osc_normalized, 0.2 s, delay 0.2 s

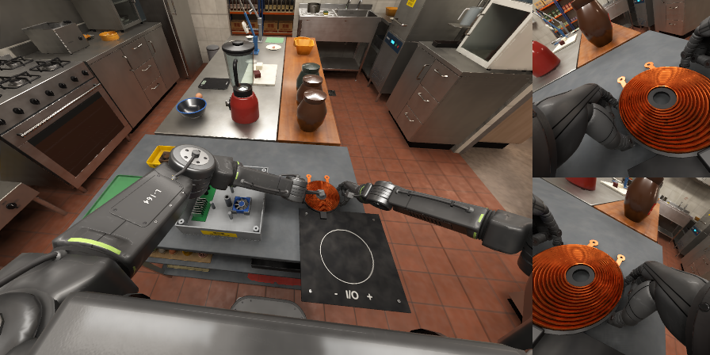R 536 -244 14, -3 29 -96, 100 -1 -3, 32, tips 9 9 105, 12 70 105, 5 36 62, -8 34 55, -18 33 50. L 534 -105 13, -2 -29 -96, -100 -5 4, 32, tips 9 -9 104, 12 -70 105, 5 -36 63, -9 -34 56, -18 -33 50. Base. Head 6 52. Camera 129 6 624, 62 6 -78, 10 -99 0

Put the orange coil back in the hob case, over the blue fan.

[0.000, -0.003, 0.016, 0.000, 0.000, 0.000, 0.22, 0.017, 0.003, -0.003, 0.009, -0.001, -0.002, 0.000, 0.000, 0.000, 0.000, 0.000, 0.000, 0.000, 0.000, 0.000, 0.003, -0.001, 0.023, 0.000, 0.000, 0.000, 0.22, -0.008, -0.003, -0.004, 0.000, 0.007, -0.001, 0.000, 0.000, -0.008, 0.000, 0.001, -0.007, 0.000, 0.000, 0.000, 0.000, 0.000, 0.000, 0.000, 0.000]
